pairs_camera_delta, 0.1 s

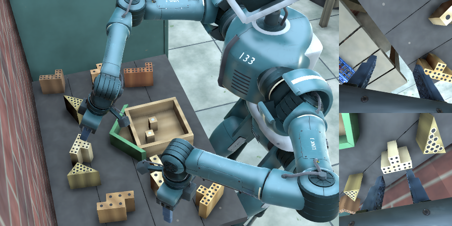R -240 52 1332, -37 57 73, -24 70 -67, 39. L 16 236 1152, -1 68 73, 51 -63 59, 67. Base. Camera 1147, 0 -68 -73

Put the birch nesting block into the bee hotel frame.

R: position x=+5 y=+3 z=+1 rotation rx=-3.7 ry=+10.7 rz=-10.1 | L: position x=+0 y=+0 z=+0 | base forward=+0 left=+0 turn_left=+0.0
